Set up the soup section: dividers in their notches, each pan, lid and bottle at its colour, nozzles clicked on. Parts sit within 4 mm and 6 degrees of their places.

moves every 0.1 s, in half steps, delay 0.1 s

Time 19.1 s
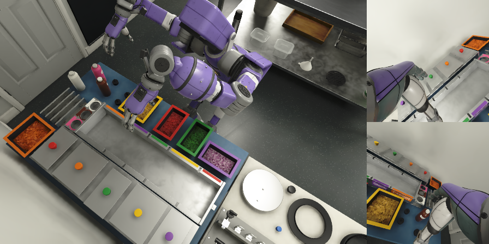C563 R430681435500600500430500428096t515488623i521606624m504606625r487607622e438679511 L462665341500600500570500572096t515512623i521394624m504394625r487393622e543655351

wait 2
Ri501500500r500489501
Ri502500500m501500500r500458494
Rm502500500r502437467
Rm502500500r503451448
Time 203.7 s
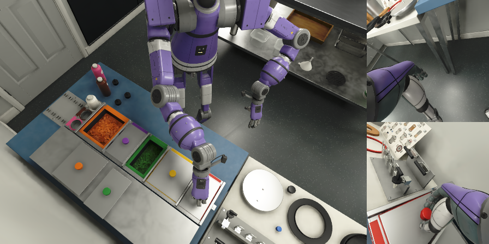C563 R519734286499600500493500400035t515522625i524572625m506572625r490540566e481687374 L601785403495597524482475595096t515512623i521394624m504394625r487393622e638686461

hold
R502500499
hold
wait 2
R496476501e487492495
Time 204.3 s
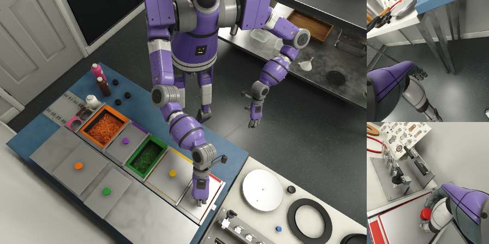C563 R519734285499600500493500400035t515522625i524572625m506572625r490540566e481687374 L601785403495597524482475595096t515512623i521394624m504394625r487393622e638686461

R486456500500498500500t500497500i500502500m500503500
R452450498500496500500i500503500
R421464500502494499500t500497500i500502500
R398474499502492499500
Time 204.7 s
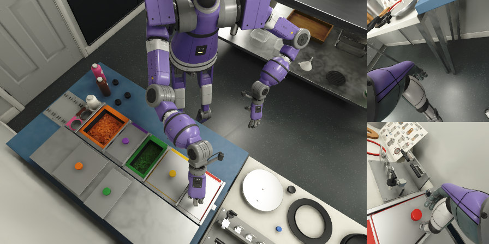C563 R510725285499600500496500400040t515520625i524575625m506574625r490540566e472687373 L601785403495597524482475595096t515512623i521394624m504394625r487393622e638686461

R391484499500492500500
R388490499500492500500
R391488499500492500500
R388488499502492499500
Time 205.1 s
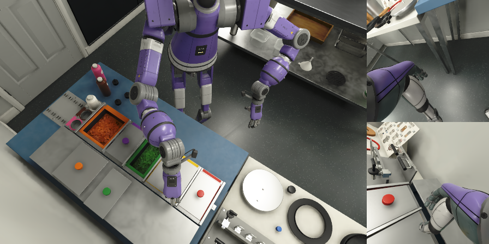C563 R487722285499600500502500400041t515519625i524575625m506575625r490540566e455688377 L601785403495597524482475595096t515512623i521394624m504394625r487393622e638686461

R387488500502490499500
R390490500500490500500e433484516
R388488499500492500500
R390488498500492500500
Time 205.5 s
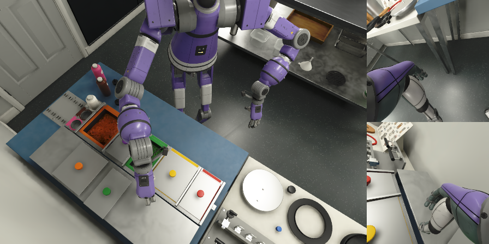C563 R463720286499600500509500400041t515519625i524575625m506575625r490540566e441685380 L601785403495597524482475595096t515512623i521394624m504394625r487393622e638686461

R388488499500492500500
R388490499500492500500
R388488499500492500500
R391488499500492500500
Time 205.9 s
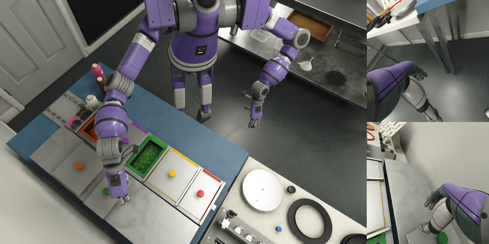C563 R440717286500600500515500401041t515519625i524575625m506575625r490540566e433680382 L601785403495597524482475595096t515512623i521394624m504394625r487393622e638686461

R401492499500492500500
R428506500
R461522501500498500500
R486520500
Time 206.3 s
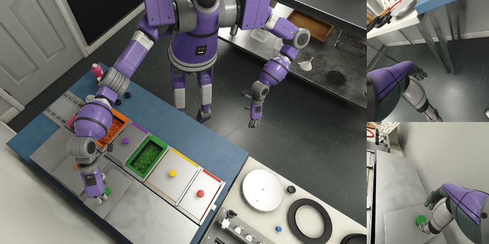C563 R424718286500600500519500402041t515519625i524575625m506575625r490540566e432675381 L601785403495597524482475595096t515512623i521394624m504394625r487393622e638686461

hold
hold
R502516499
R502534499t500504500i500498500m500497500
